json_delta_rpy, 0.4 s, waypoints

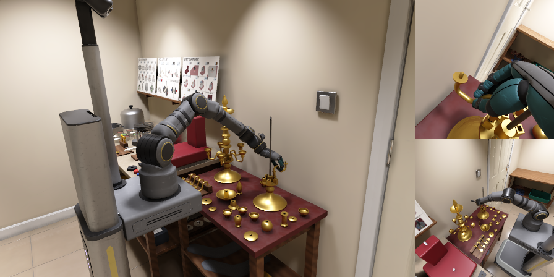R 635 -33 161, 39 -5 -92, 9 -99 10, 0, tips 13 33 104, 19 45 105, 6 47 105. Base. Camera -271 -860 704, 51 80 -31, 83 -55 -6

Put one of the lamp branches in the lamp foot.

{"arm": {"position": {"x": 0.7, "y": -0.3, "z": -6.2}, "rotation": {"roll": -0.2, "pitch": 0.2, "yaw": 0.1}, "thumb": {"thumb_x": -1.4, "thumb_y": 7.5, "thumb_z": -2.5}, "index": {"index_x": -0.4, "index_y": -1.6, "index_z": -0.6}, "middle": {"middle_x": -0.6, "middle_y": -5.3, "middle_z": -2.4}}, "base": {"forward": 0.0, "left": -0.3, "turn_left": 0.0}}
